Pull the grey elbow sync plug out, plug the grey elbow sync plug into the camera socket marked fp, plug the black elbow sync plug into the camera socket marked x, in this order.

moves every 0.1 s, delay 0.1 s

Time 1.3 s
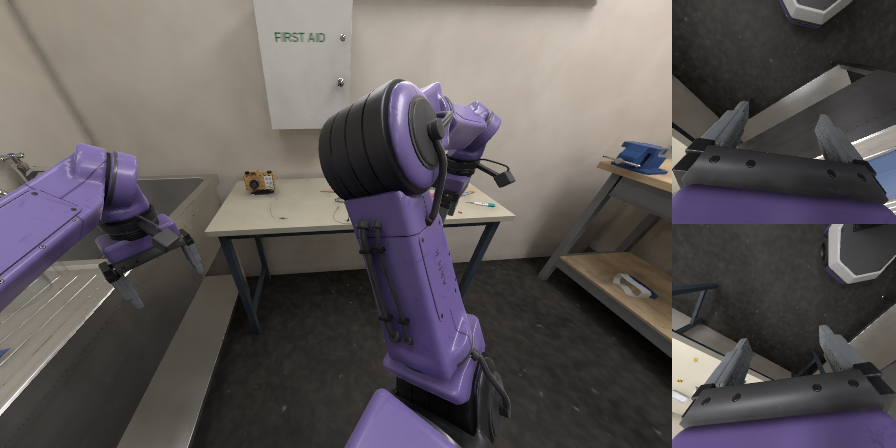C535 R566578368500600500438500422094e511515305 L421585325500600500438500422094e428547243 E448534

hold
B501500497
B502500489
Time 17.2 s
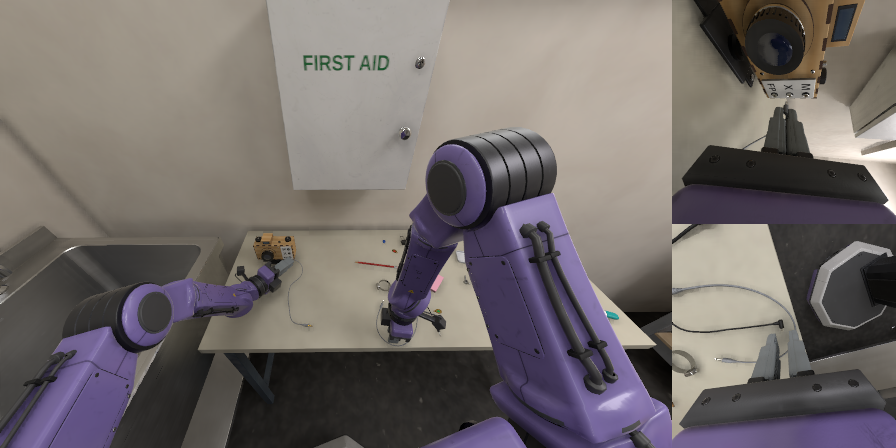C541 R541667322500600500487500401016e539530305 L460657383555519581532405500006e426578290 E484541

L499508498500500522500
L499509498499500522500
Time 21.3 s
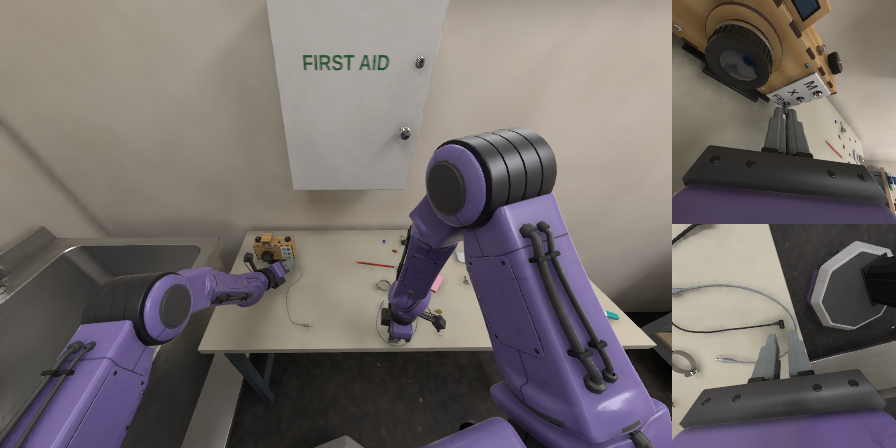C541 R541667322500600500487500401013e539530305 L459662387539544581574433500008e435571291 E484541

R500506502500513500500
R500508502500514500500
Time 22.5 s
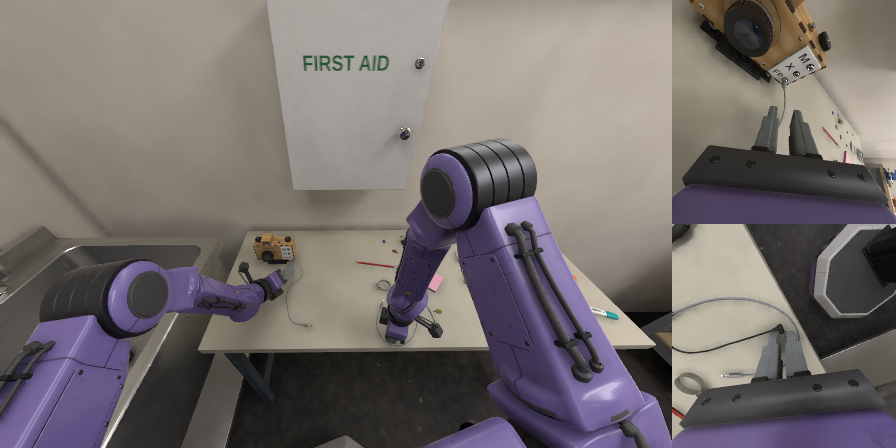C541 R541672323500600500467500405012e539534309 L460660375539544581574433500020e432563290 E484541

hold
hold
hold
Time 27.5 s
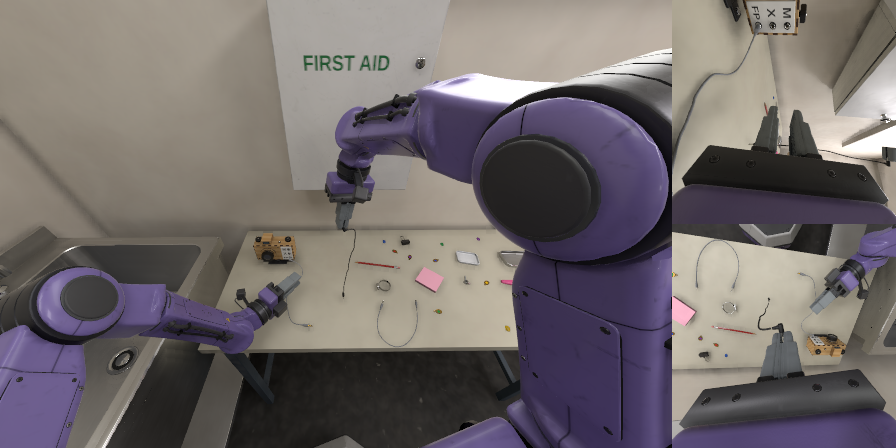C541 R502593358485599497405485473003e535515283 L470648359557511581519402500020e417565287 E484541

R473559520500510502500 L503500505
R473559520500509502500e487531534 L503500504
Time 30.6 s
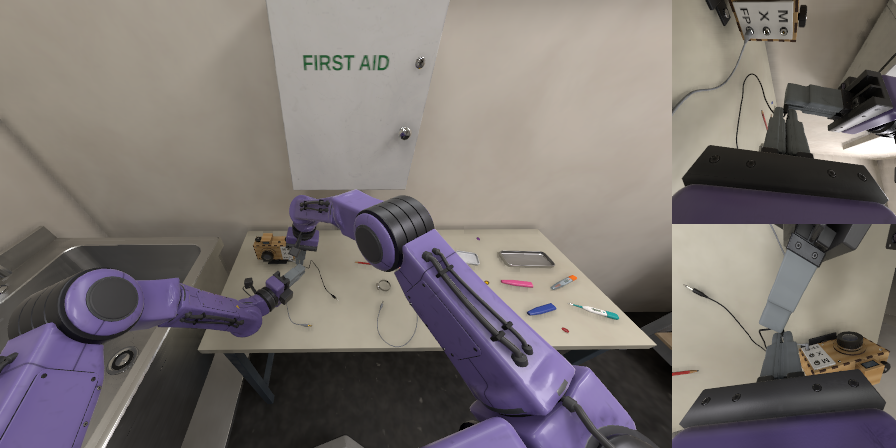C541 R470648375481598500402481499003e521556312 L473647368557511581519402500006e420568289 E484541

hold
hold
R500500500500500500519
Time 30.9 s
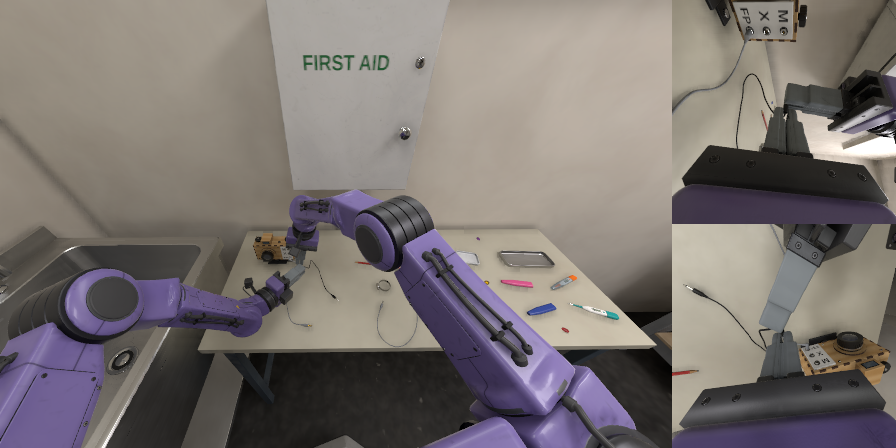C541 R470648375481598500402481499003e521556312 L473647368557511581519402500006e420568289 E484541

hold
hold
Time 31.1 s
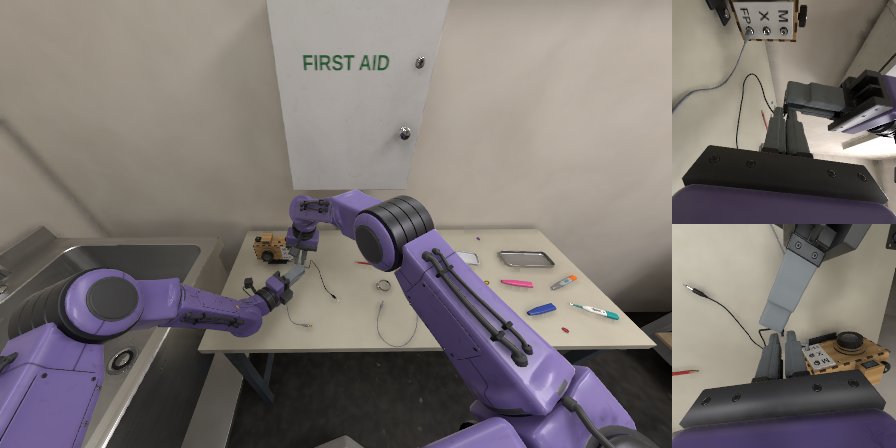C541 R470648375481598500402481499022e521556312 L473647368557511581519402500006e420568289 E484541

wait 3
R501497500
R502491500
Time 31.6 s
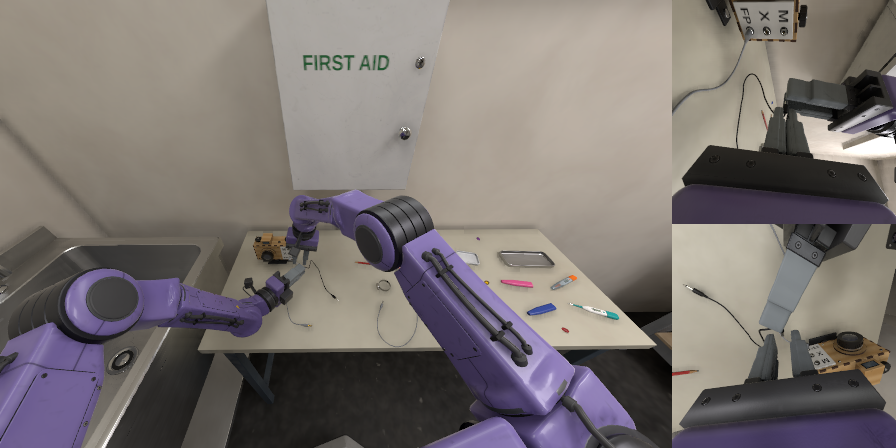C541 R470648375481598500402481499022e521556312 L473647368557511581519402500006e420568289 E484541

R501484502
R499479504
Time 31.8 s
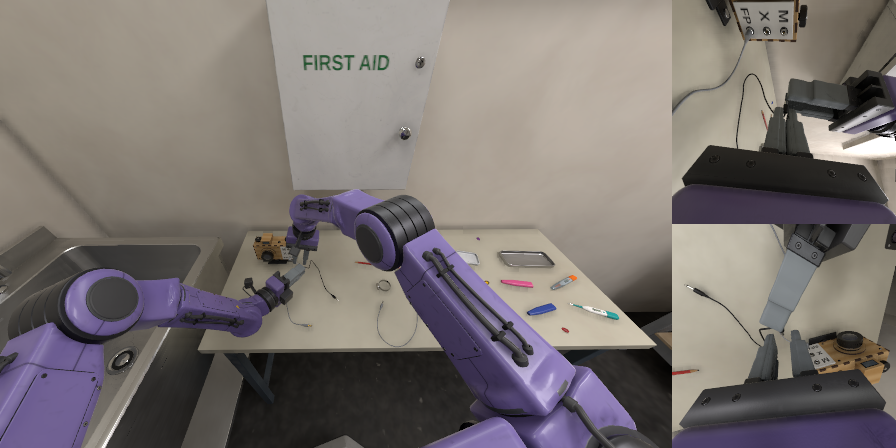C541 R470647375481598500402481499022e521555312 L473647368557511581519402500006e420568288 E484541

R493477509 L497501502
R485478515502500500500 L492505508
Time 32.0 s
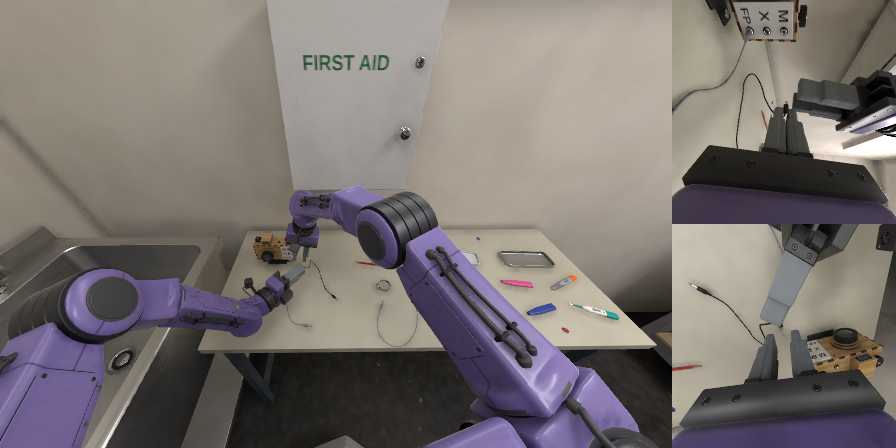C541 R470644375481598500402481499022e521553311 L473647368557511581519402500006e420568288 E484541

R479481520505500500538 L485510515
R476486523509500500500 L479514521
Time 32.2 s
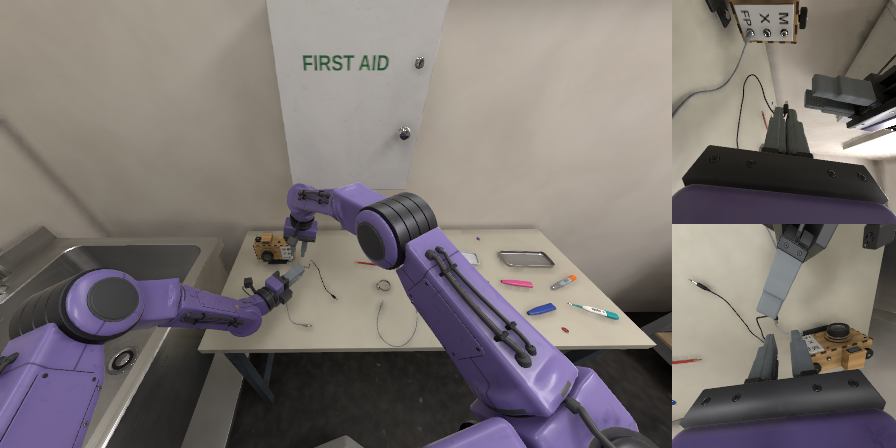C541 R468639378481598501402481499022e521555312 L472648369557511581519402500006e420569289 E484541

R478488523511500500500 L476515524
R481491520512500501500 L475515525
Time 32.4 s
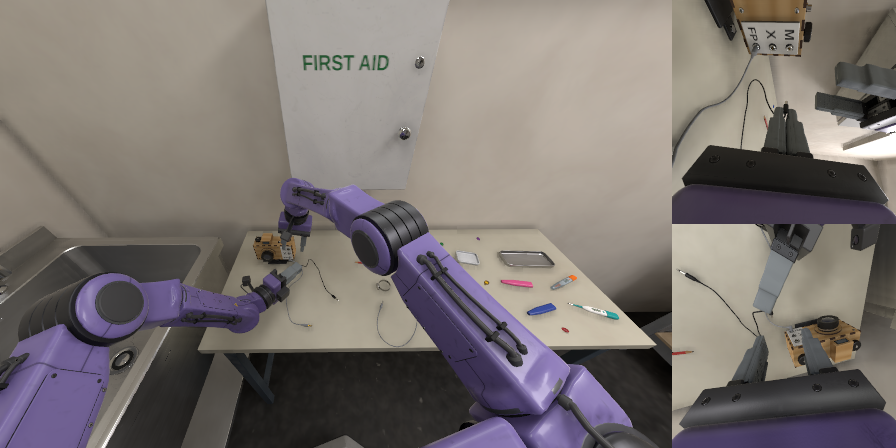C541 R464636382481598505402481498060e519559312 L469650372557511581519402500006e420572289 E484541

R487493514510500501500e496505499 L480512523
R493496508 L486509520
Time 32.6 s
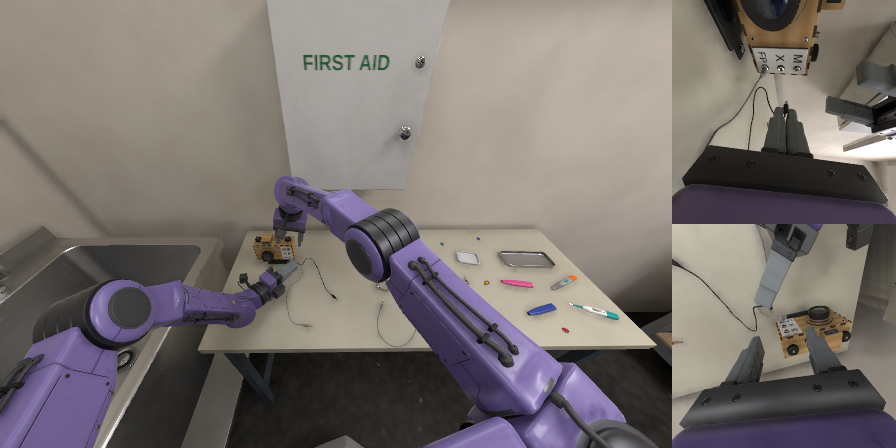C541 R461635385481598510402482497060e517562311 L465652376557511581519402500006e421576289 E484541

L493505516
R500500501 L497502512
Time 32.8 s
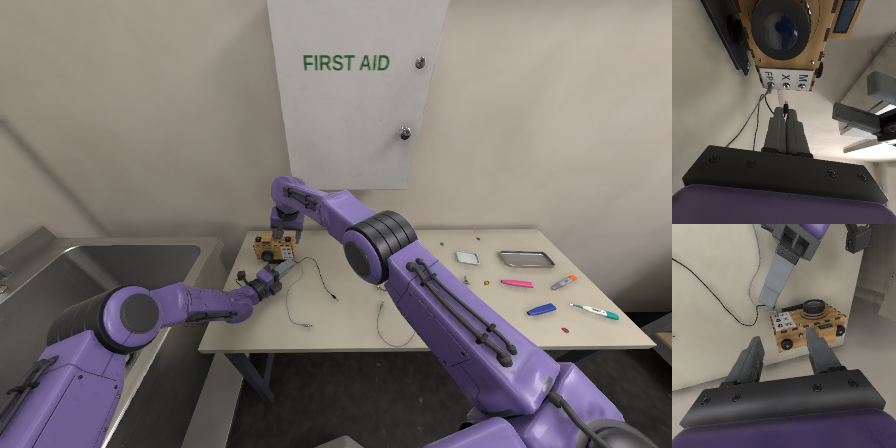C541 R459634387481597516402481496060e517562312 L461655381557511581519402500006e421580289 E484541

L499500508
hold
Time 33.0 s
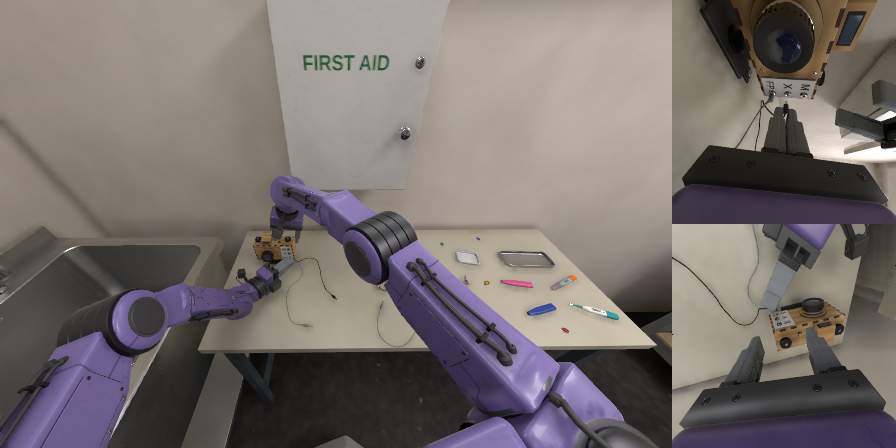C541 R459634388481597517402481496060e517563312 L461656383557511581519402500006e422582289 E484541

hold
hold
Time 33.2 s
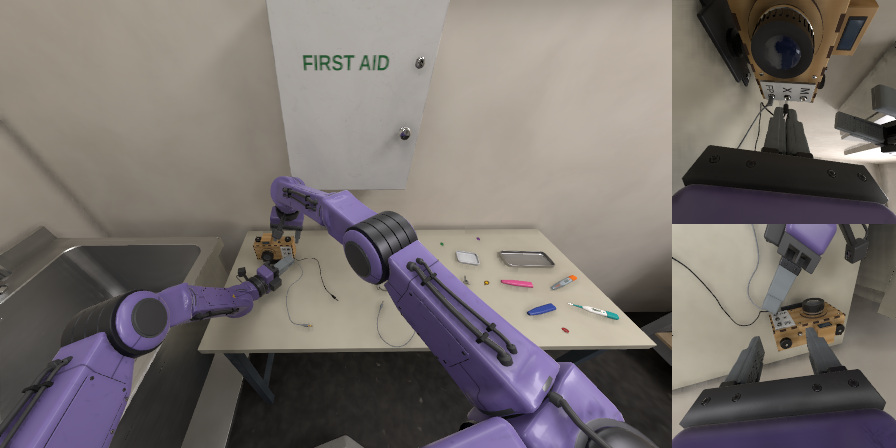C541 R459634388481597517402481496060e517562312 L460656384557511581519402500006e422582289 E484541

hold
hold
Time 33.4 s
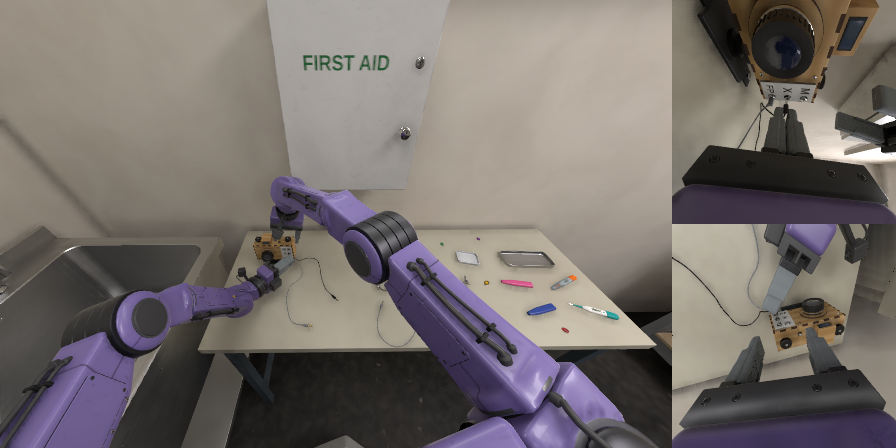C541 R459634388481597517402481496060e517562312 L460656384557511581519402500006e423582290 E484541

hold
hold
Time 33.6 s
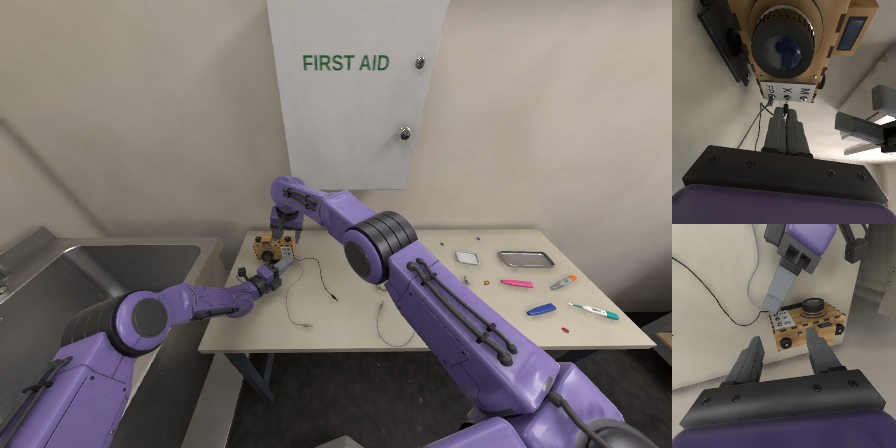C541 R459634388481597517402481496060e517562312 L460656384557511581519402500006e422582290 E484541

hold
hold
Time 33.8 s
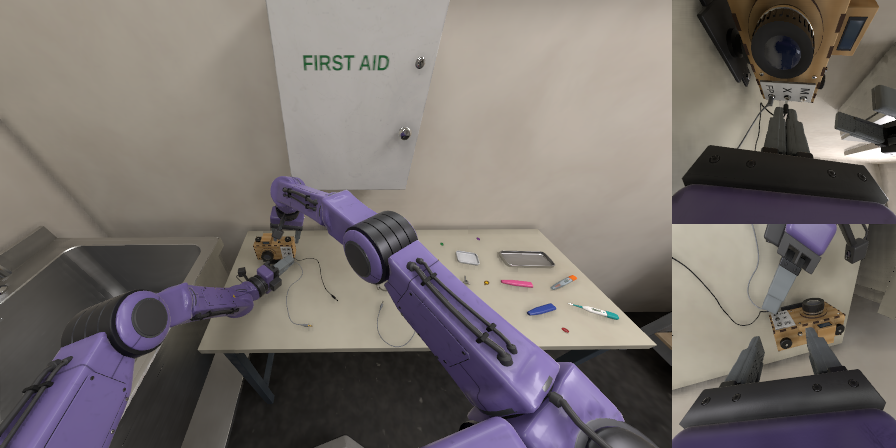C541 R459634388481597517402481496060e517562312 L460656384557511581519402500006e422582290 E484541

hold
hold
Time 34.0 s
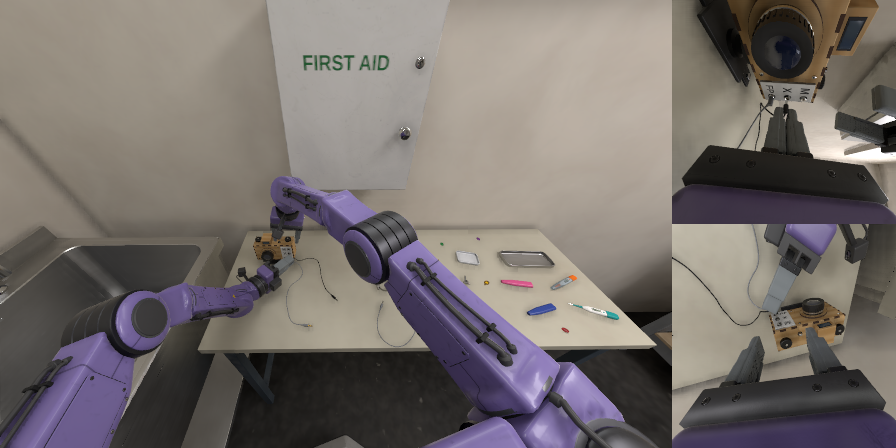C541 R459634388481597517402481496060e517562312 L460656384557511581519402500006e423582290 E484541

hold
hold
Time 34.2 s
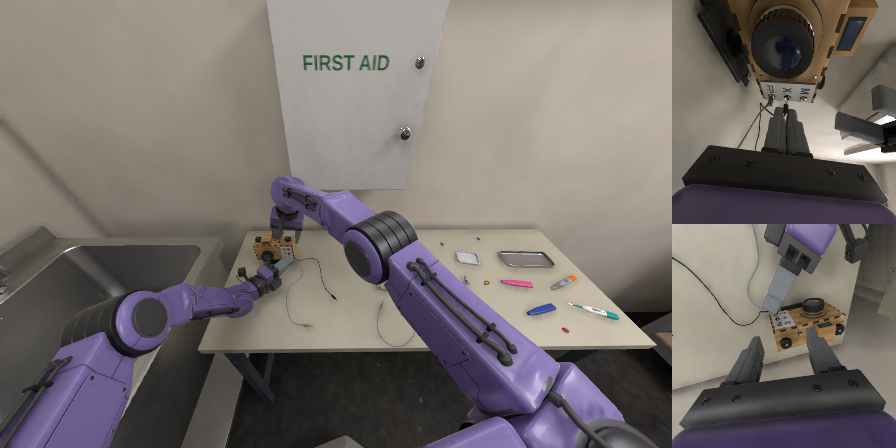C541 R459634388481597517402481496060e517562312 L460656384557511581519402500006e422582290 E484541

hold
hold
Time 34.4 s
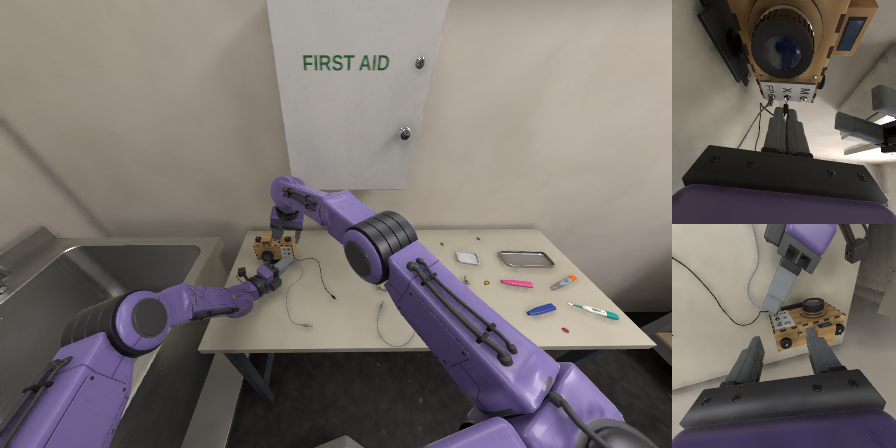C541 R459634388481597517402481496060e517562312 L460656384557511581519402500006e422582290 E484541

hold
hold
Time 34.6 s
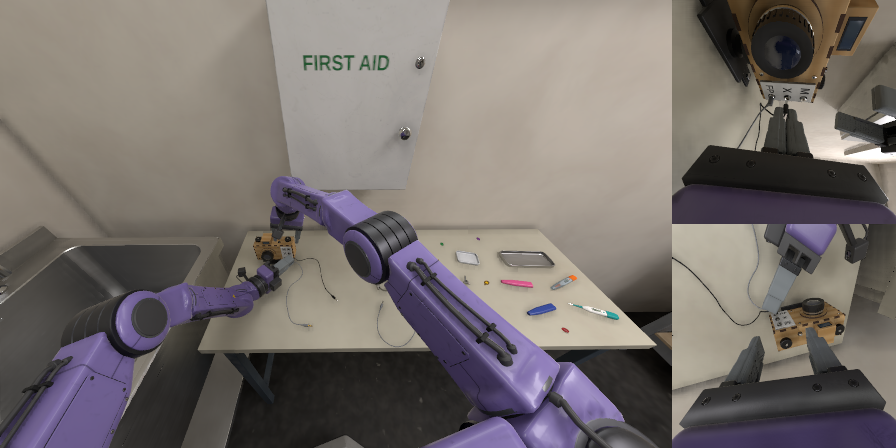C541 R459634388481597517402481496060e517562312 L460656384557511581519402500006e422582290 E484541

hold
hold
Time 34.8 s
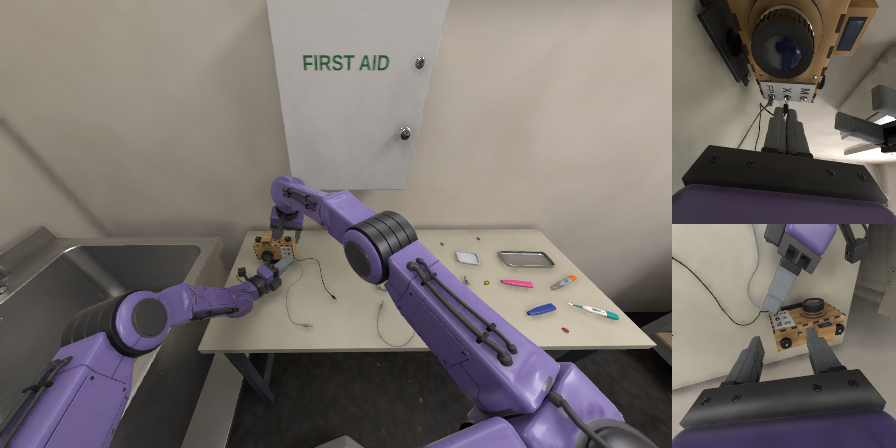C541 R459634388481597517402481496060e517562312 L460656384557511581519402500006e422582290 E484541

hold
hold
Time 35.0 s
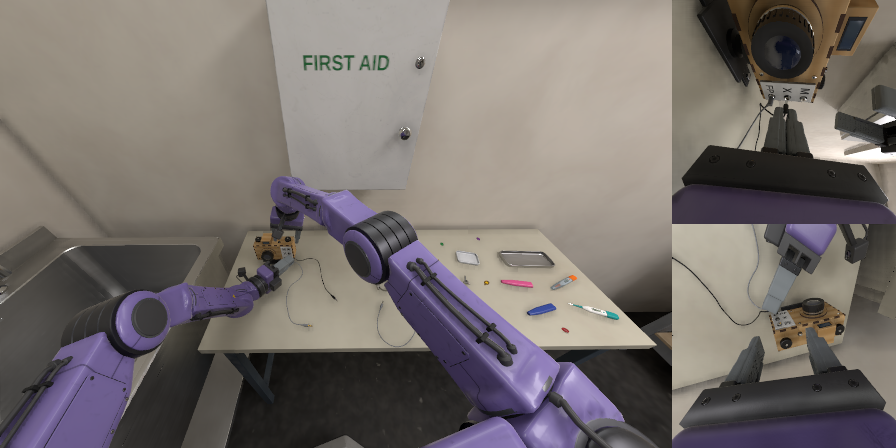C541 R459634388481597517402481496060e517562312 L460656384557511581519402500006e422582290 E484541

hold
hold
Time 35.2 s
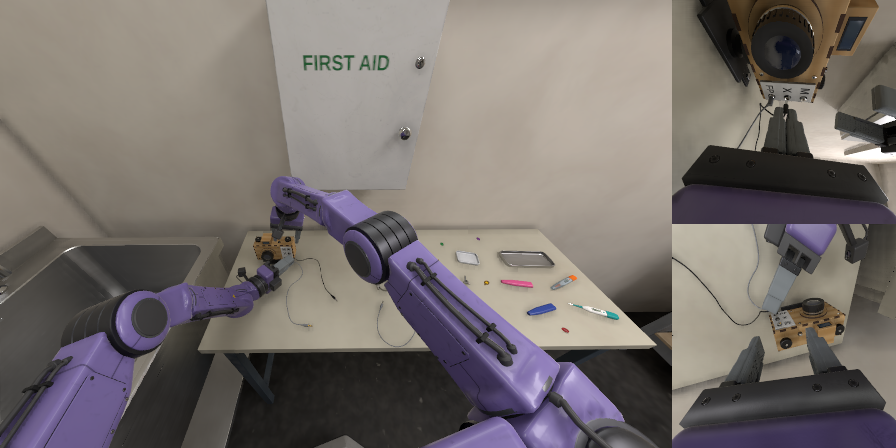C541 R459634388481597517402481496060e517562312 L460656384557511581519402500006e422582290 E484541

hold
hold
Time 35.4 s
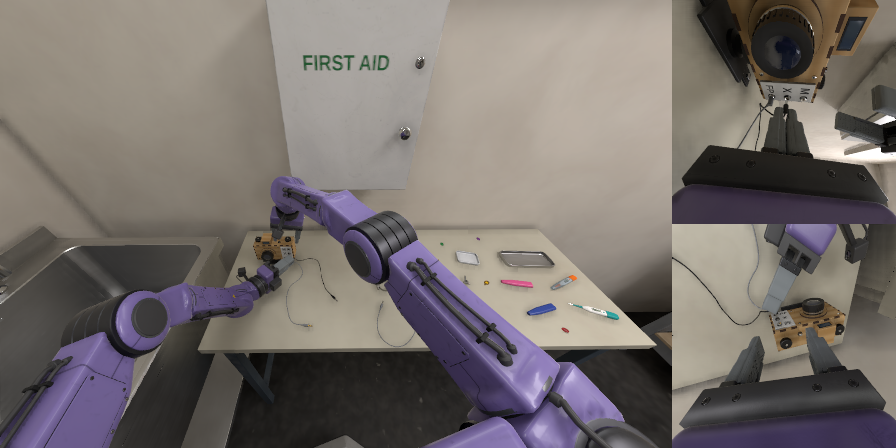C541 R459634388481597517402481496060e517562312 L460656384557511581519402500006e422582290 E484541

hold
hold
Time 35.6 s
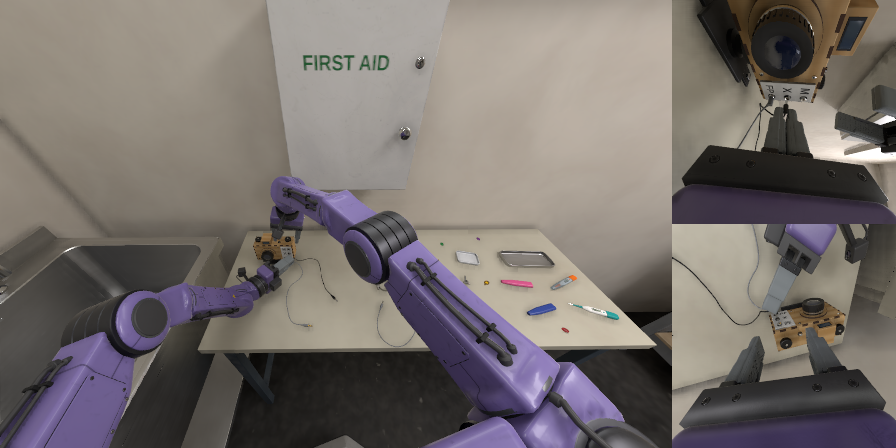C541 R459634388481597517402481496060e517562312 L460656384557511581519402500006e422582290 E484541

hold
hold
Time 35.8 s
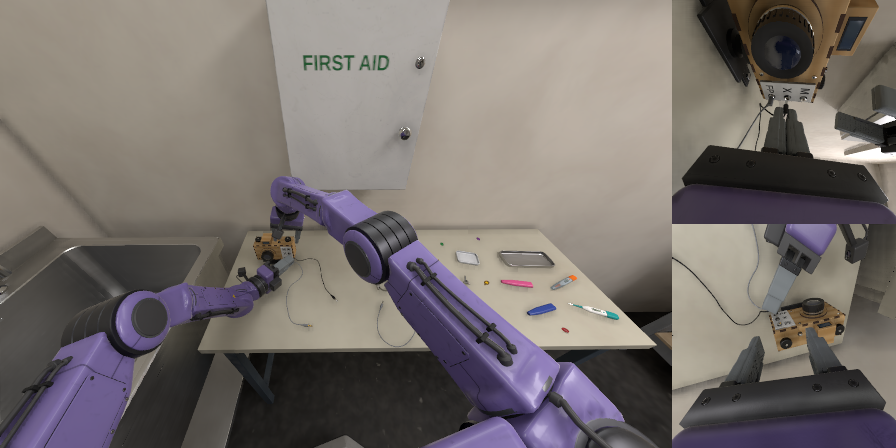C541 R459634388481597517402481496060e517562312 L460656384557511581519402500006e422582290 E484541

hold
hold
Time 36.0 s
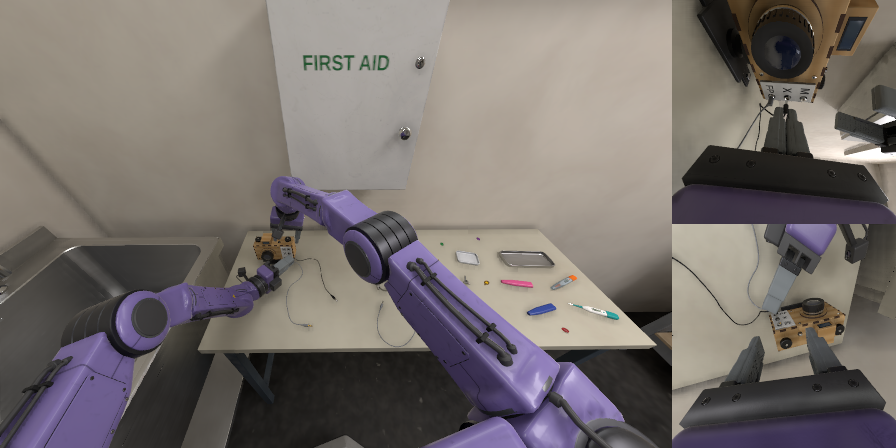C541 R459634388481597517402481496060e517562312 L460656384557511581519402500006e422582290 E484541

hold
hold
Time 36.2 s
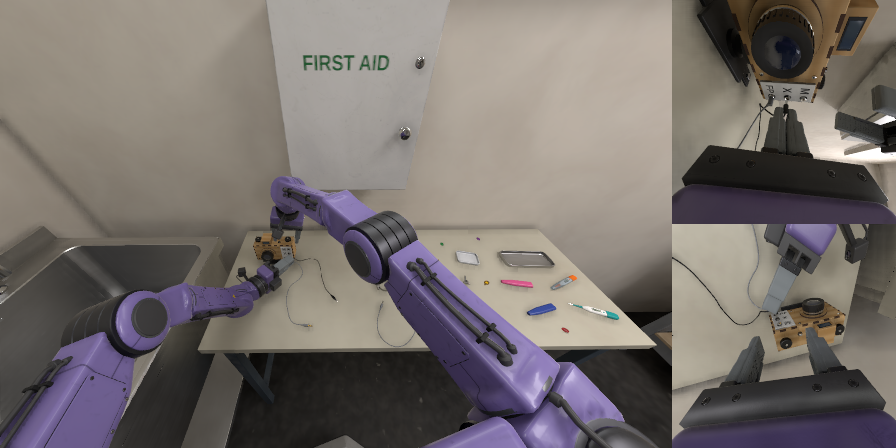C541 R459634388481597517402481496060e517562312 L460656384557511581519402500006e422582290 E484541

hold
hold
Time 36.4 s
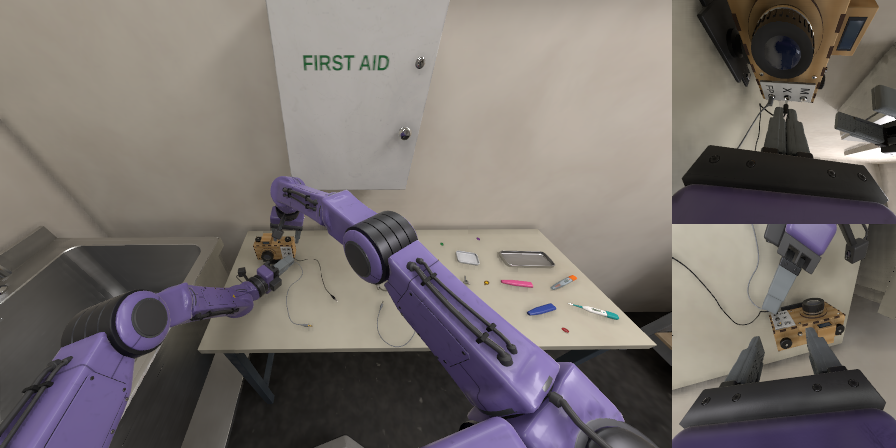C541 R459634388481597517402481496060e517562312 L460656384557511581519402500006e422582290 E484541

L499499501
L499499502
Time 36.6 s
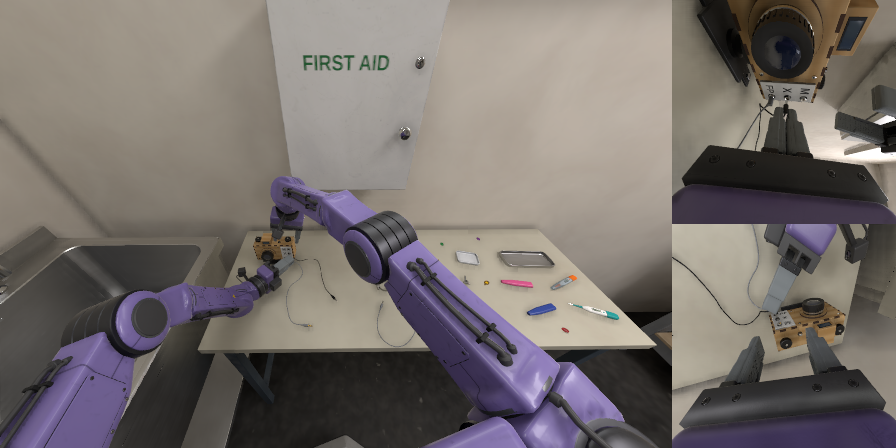C541 R459634388481597517402481496060e517562312 L460656384557511581519402500006e422582290 E484541

L499500504
L500500505
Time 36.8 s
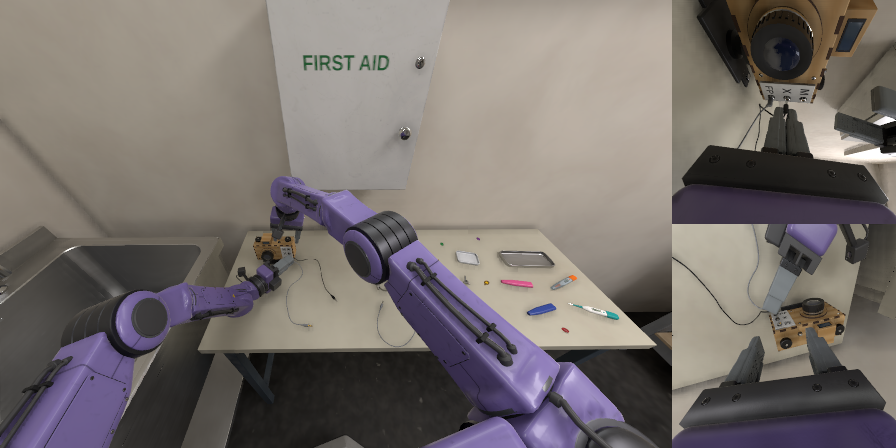C541 R459634388481597517402481496060e517562312 L460655384557511581519402500006e422582290 E484541

L500500506
L499500507
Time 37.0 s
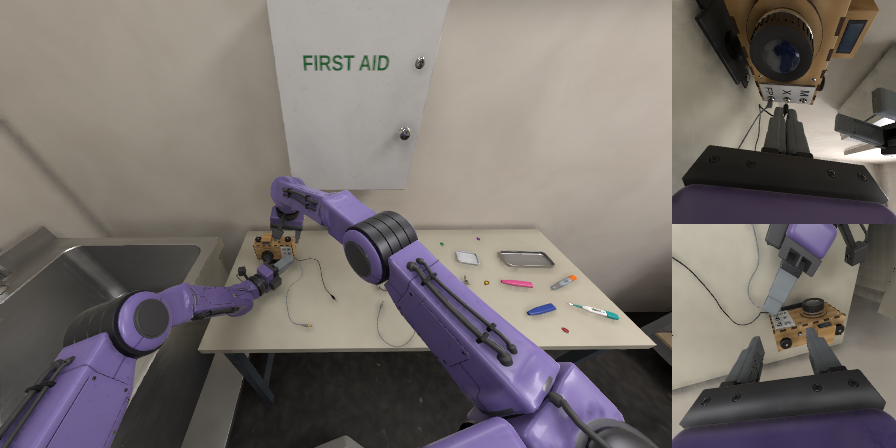C541 R459634388481597517402481496060e517562312 L460655385557511581519402500006e423583290 E484541

L499500507
L499500508
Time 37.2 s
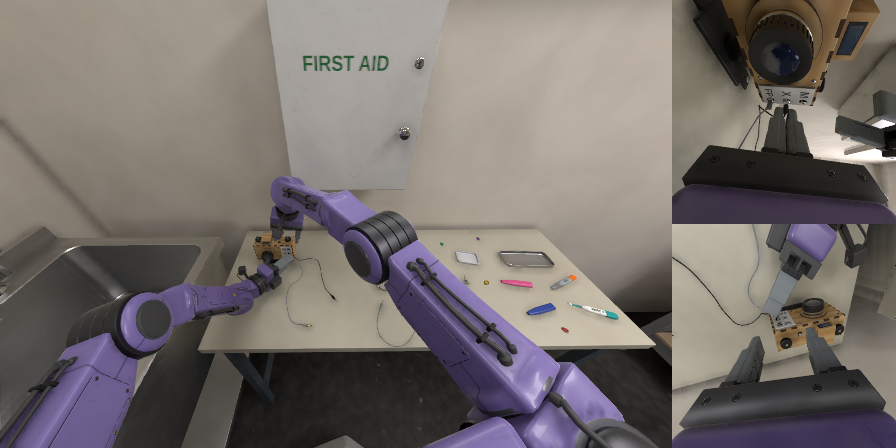C541 R459634388481597517402481496060e517562312 L460655386557511581519402500006e423584290 E484541

L499500508
L499500508
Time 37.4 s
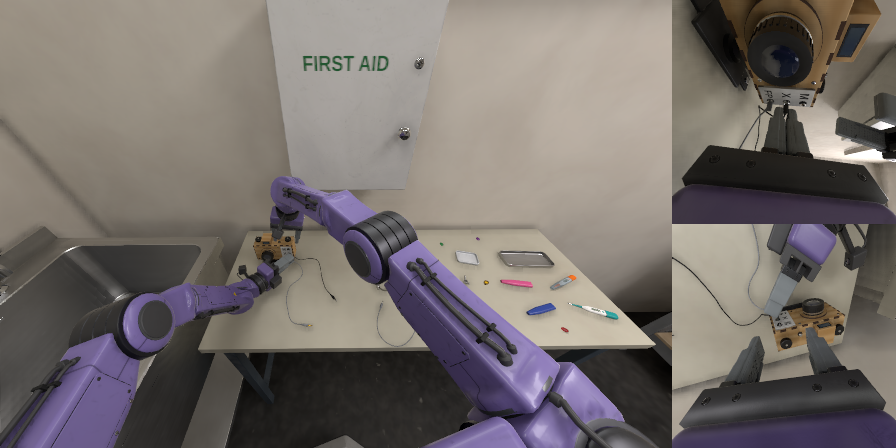C541 R459634388481597517402481496060e517562312 L460655387558511581519402500006e423584290 E484541

hold
hold
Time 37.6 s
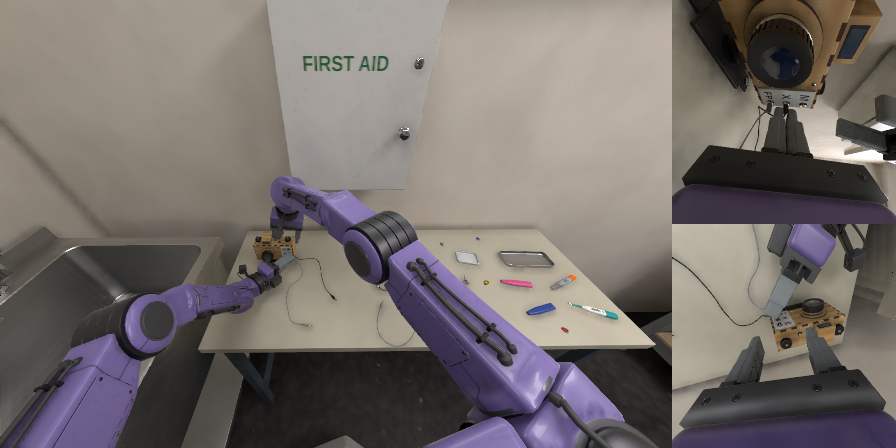C541 R459634388481597517402481496060e517563312 L460656388558511581519402500006e424585290 E484541

L499500503
L499499499
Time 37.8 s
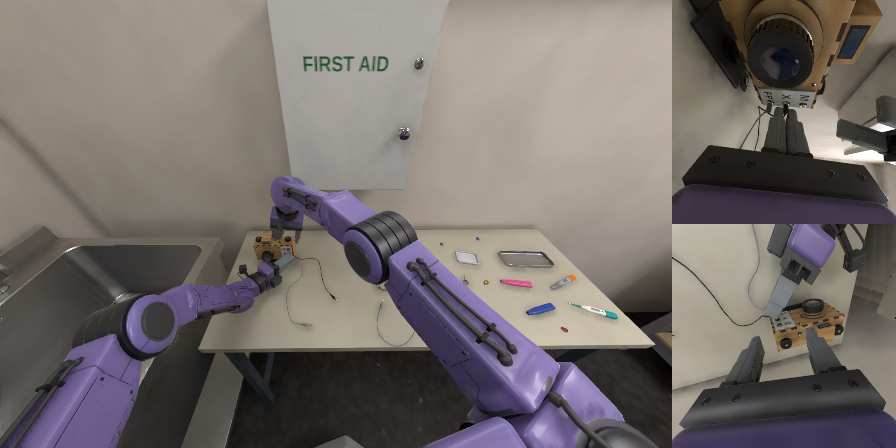C541 R459633388481597517402481496060e517563313 L460656388558511581519402500006e424585291 E484541

hold
L500499499
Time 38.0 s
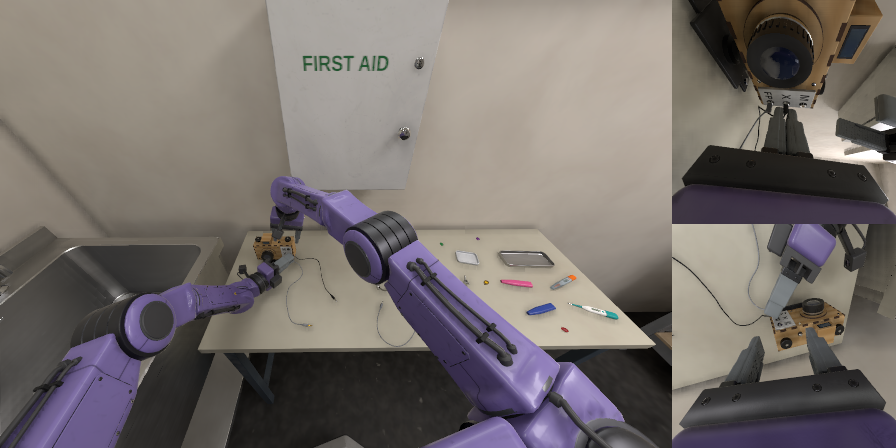C541 R459634388481597517402481496060e517562312 L460655387557511581519402500006e423584290 E484541

hold
hold
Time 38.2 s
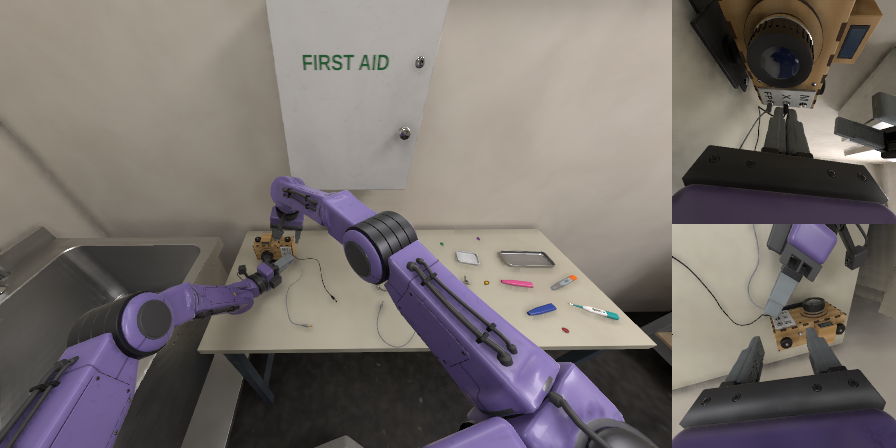C541 R459634387481597517402481496060e517562311 L460655386557511581519402500006e423583289 E484541

hold
R504498497 L500500500501500500510
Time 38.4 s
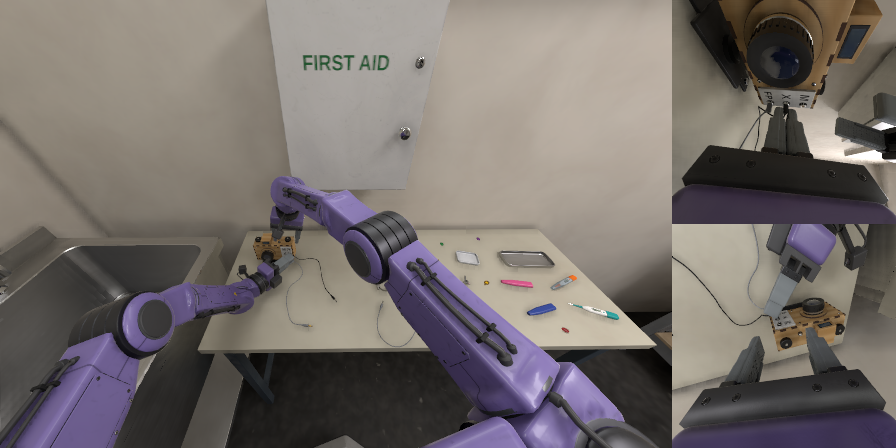C541 R459634388481597517402481496060e517562312 L460655387557512581519402500006e424583290 E484541

R507495493 L499500500500500500505
R512492488e511467496
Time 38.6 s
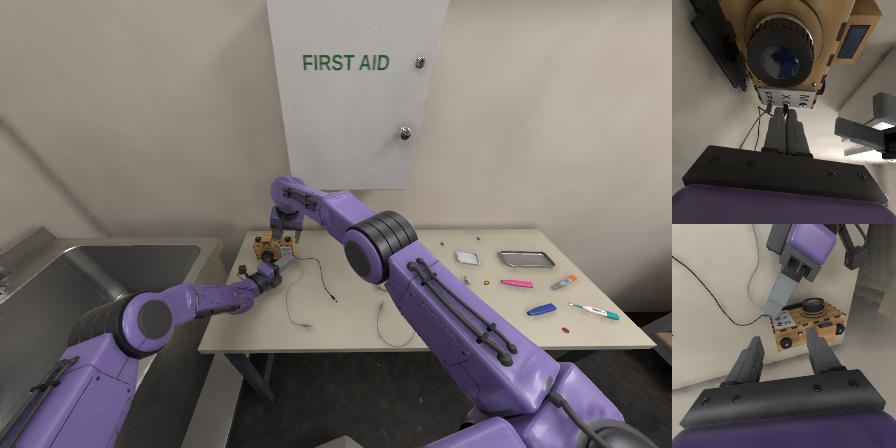C541 R459634387481597517402481496060e517562311 L460655387557511581519402500010e424584289 E484541

R515491485 L500500499500500500500
R517490484 L501499495
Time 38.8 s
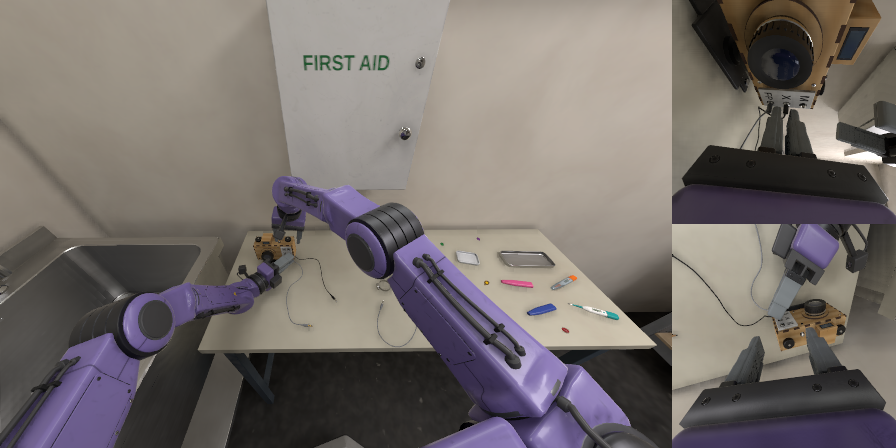C541 R461633386481597517402481496060e518556311 L460655387557511581519402500011e424584290 E484541

R517490483 L501499490
R516490483 L498497484
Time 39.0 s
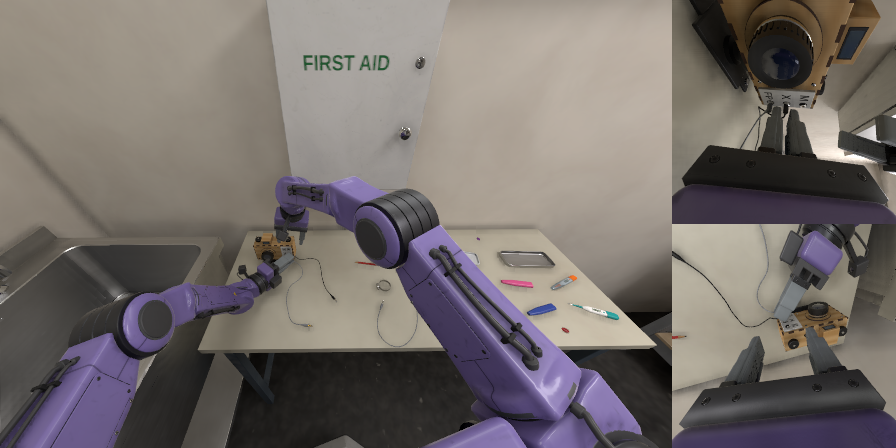C541 R464631383480597517402481496060e521550309 L460655386557511581519402500011e423584290 E484541

R516491483 L495495479
R516491484 L491490475
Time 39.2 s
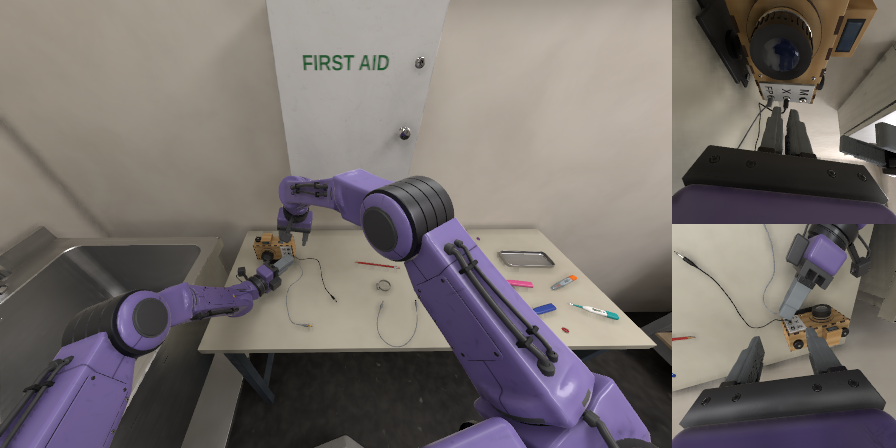C541 R467629380480597517402481496060e523544307 L460655384557511581519402500011e422581289 E484541

R516491484 L486484473e478473493
R514491486 L479476473
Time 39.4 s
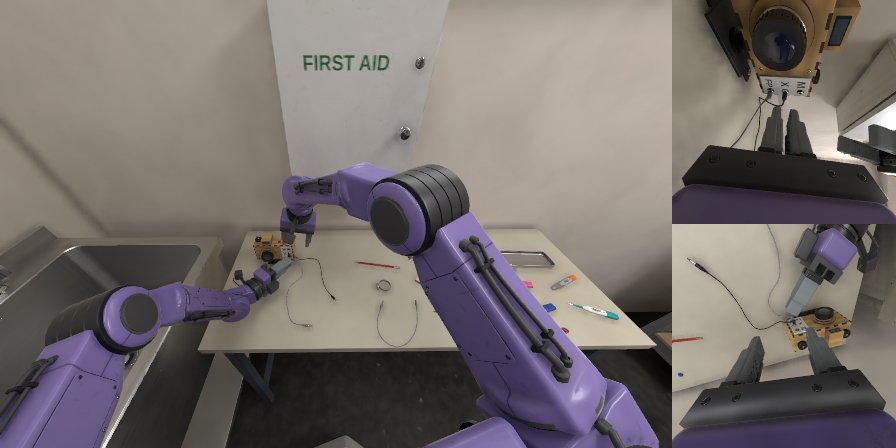C541 R469628378480597517402481496060e524539306 L459654381557511581519402500011e420578289 E484541

R511493488 L474469474500501500539
R507496493 L473466478
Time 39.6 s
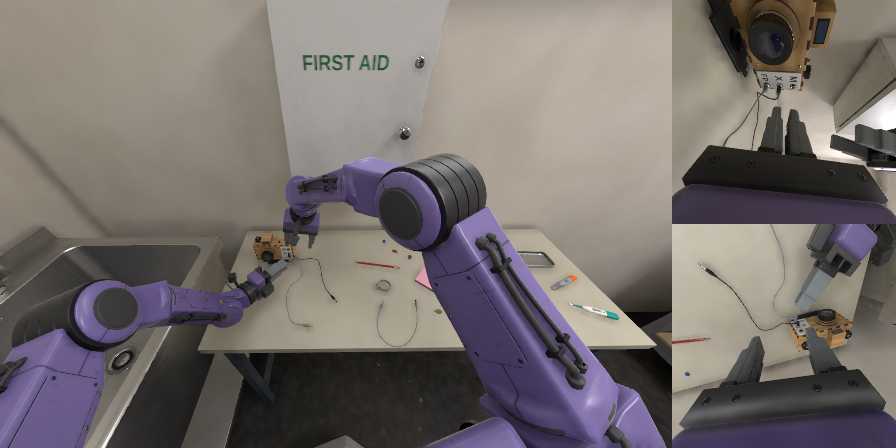C541 R472626374480597517402481496060e526535303 L455650375557511582519402500011e415572287 E484541

L476469483
L485480490
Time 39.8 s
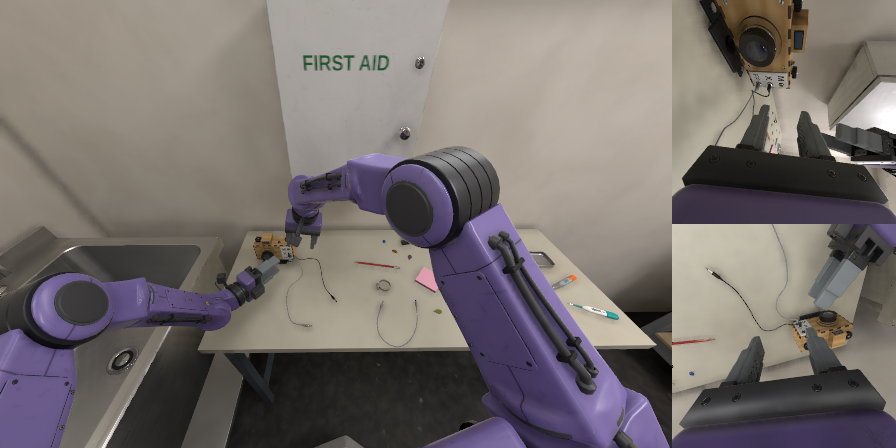C541 R473625373480597517402481496060e527533302 L452646371557511581519402500040e412565285 E484541

hold
R500500500
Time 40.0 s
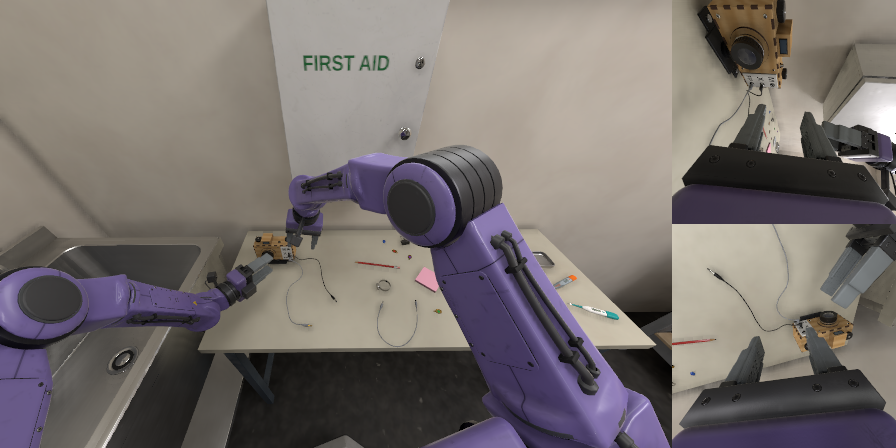C541 R474625373480597517402481496060e527533303 L447640368557512581519402500050e409560283 E484541

hold
hold
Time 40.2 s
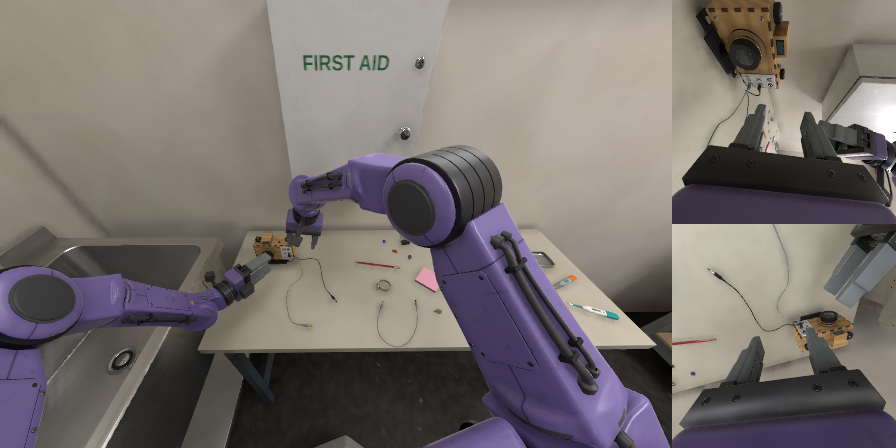C541 R474625373480597517402481496060e527533302 L447639368557511581519402500050e409560283 E484541

hold
hold
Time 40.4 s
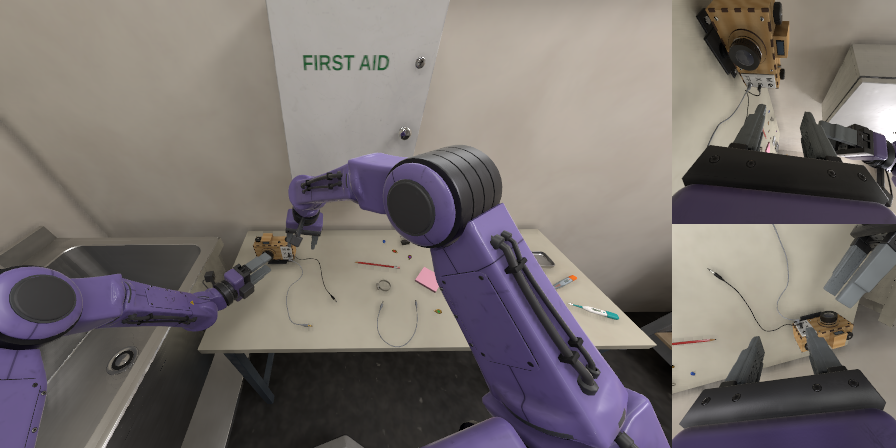C541 R474625373481597517402481496060e527533302 L447639368557511581519402500050e409560283 E484541

hold
hold
